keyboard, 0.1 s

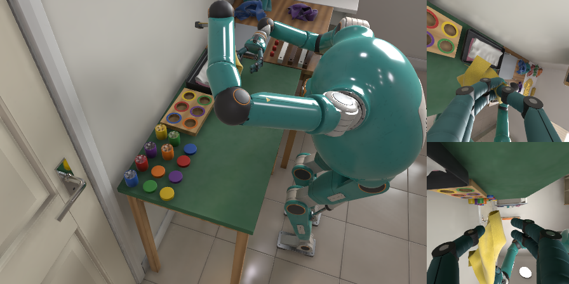R 137 873 1153, -41 23 -88, 91 0 -42, 44, tips 0 -31 145, 12 30 147, -12 30 146. L 39 672 1066, 5 71 71, 5 -71 71, 0, tips 0 2 143, 12 -1 144, -12 -4 146. Base. Camera 1009, 1 76 65, 100 -1 0

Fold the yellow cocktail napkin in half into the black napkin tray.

R> a3 r1 s1 e1 L> a3 w1 q4
